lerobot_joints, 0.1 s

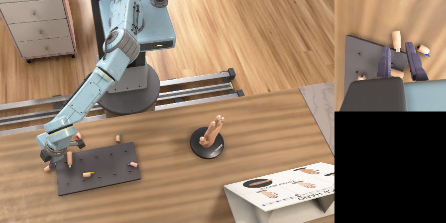R joints 7 72 -51 57 30 56 -2, 701 -376 57, 18 -36 -92, -88 -48 1, 25. Torso joints 499. Base. Camera 1141 -174 1129, -46 20 -87, 23 97 10
{"j1.pos": 7.4, "j2.pos": 71.6, "j3.pos": -51.3, "j4.pos": 56.9, "j5.pos": 30.3, "j6.pos": 56.1, "j7.pos": -1.7, "grip.pos": 34, "t1.pos": 499.5, "forward.pos": 0.0, "left.pos": 0.0, "turn_left.pos": 0.0}

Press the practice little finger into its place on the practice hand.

{"j1.pos": 8.8, "j2.pos": 73.0, "j3.pos": -51.5, "j4.pos": 55.3, "j5.pos": 31.5, "j6.pos": 55.9, "j7.pos": 1.0, "grip.pos": 34, "t1.pos": 499.5, "forward.pos": 0.0, "left.pos": 0.0, "turn_left.pos": 0.0}
